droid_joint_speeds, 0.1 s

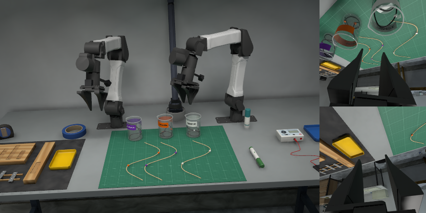R joints -16 -27 111 71 87 -4, 255 -351 986, 42 -7 -90, 20 98 2, 45. L joints 65 -6 99 65 98 17, 194 43 971, 28 -27 -92, 72 70 1, 36. Camera 1515 -85 1535, -91 0 -40, 2 100 -4

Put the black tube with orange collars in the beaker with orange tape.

[0.00, 0.00, 0.00, 0.00, 0.00, 0.00, 0.40, -0.46, -0.49, 0.31, 0.22, -0.23, -0.54, 0.52]
